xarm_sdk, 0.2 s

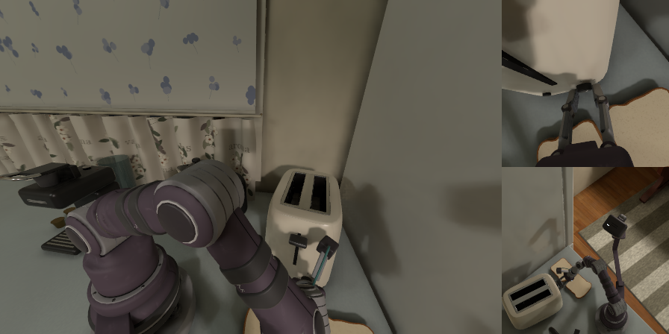R 275 -159 795, 56 31 -77, 52 -86 3, 23. Camera 54 -265 1170, 54 74 -41, 81 -59 0
arm.set_servo_cartesian([275.5, -158.6, 794.7, 177.9, -40.0, 32.5])
arm.set_gripper_position(209)

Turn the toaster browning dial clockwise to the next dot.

arm.set_servo_cartesian([277.1, -159.8, 794.7, 194.2, -39.3, 22.1])
arm.set_gripper_position(127)
